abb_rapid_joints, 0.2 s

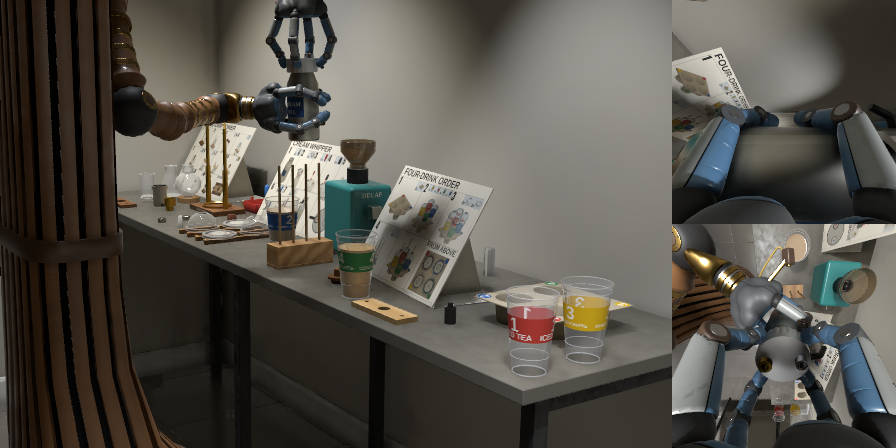R joints 22 94 -86 116 94 -94 140, 532 37 535, 2 -2 -100, 69 -72 3, 70, tips 0 -46 178, 45 0 178, 0 44 177, -45 0 178. L joints 77 -45 -47 127 60 -86 137, 571 -2 418, 71 -70 2, 49 51 71, 39, tips 0 33 175, 25 2 173, -3 -26 173, -25 -2 172. Torso joints 549. Base. Camera -735 -2091 604, 53 83 -19, 84 -54 1
T_ROB_R: MoveAbsJ [21.9,93.6,-85.6,115.9,93.8,-93.8,140.3], vmax, fine, tool0;
T_ROB_R: g_MoveTo 70.4;
T_ROB_R: Set_thumb [0.0,-46.3,178.3];
T_ROB_R: Set_index [44.9,0.3,177.9];
T_ROB_R: Set_middle [-0.1,43.6,177.0];
T_ROB_R: Set_ring [-45.2,0.2,178.0];
T_ROB_L: MoveAbsJ [76.6,-45.5,-47.1,127.4,59.6,-85.7,137.0], vmax, fine, tool0;
T_ROB_L: g_MoveTo 39.3;
T_ROB_L: Set_thumb [0.0,32.6,174.5];
T_ROB_L: Set_index [25.1,1.7,172.9];
T_ROB_L: Set_middle [-3.0,-26.3,172.5];
T_ROB_L: Set_ring [-25.4,-2.4,172.3];
Set_torso [549.3];
Set_base [0.0,0.0,0.0];

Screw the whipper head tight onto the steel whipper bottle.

T_ROB_R: MoveAbsJ [22.4,93.4,-85.4,115.6,94.8,-92.9,148.7], vmax, fine, tool0;
T_ROB_R: g_MoveTo 55.7;
T_ROB_R: Set_thumb [0.0,-21.2,167.8];
T_ROB_R: Set_index [9.1,1.8,161.0];
T_ROB_R: Set_middle [-1.6,9.6,162.0];
T_ROB_R: Set_ring [-7.8,-0.1,160.7];
T_ROB_L: MoveAbsJ [76.7,-45.5,-47.3,127.1,59.6,-85.7,137.1], vmax, fine, tool0;
T_ROB_L: g_MoveTo 24.3;
T_ROB_L: Set_thumb [-1.0,7.1,160.9];
T_ROB_L: Set_index [7.9,-15.6,164.7];
T_ROB_L: Set_middle [17.0,-8.0,163.6];
T_ROB_L: Set_ring [-10.0,17.6,164.9];
Set_torso [550.2];
Set_base [-0.1,0.1,0.0];
